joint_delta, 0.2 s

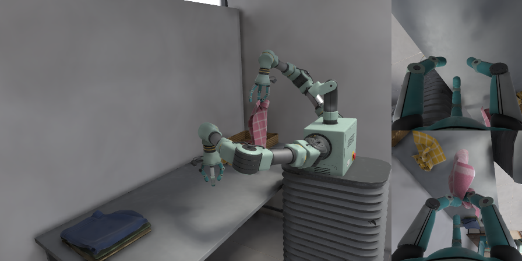R joints 139 23 -90 78 -107 136 67, 441 -104 1245, 20 8 -98, -56 83 -5, 33, tips 0 2 137, 11 9 147, -50 29 147. L joints 121 73 -108 105 -115 116 1, 424 424 950, 4 -8 -100, 99 14 3, 46, tips 0 31 147, 27 -16 147, -27 -16 147. Torso joints 252. Base. Camera -318 1409 1492, 62 -75 -24, -78 -62 -8

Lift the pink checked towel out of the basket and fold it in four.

R495483507494510489460485t500505497i487490492m500500500 L500500500500500500500499t500500500i500500500m500500500 B500500500
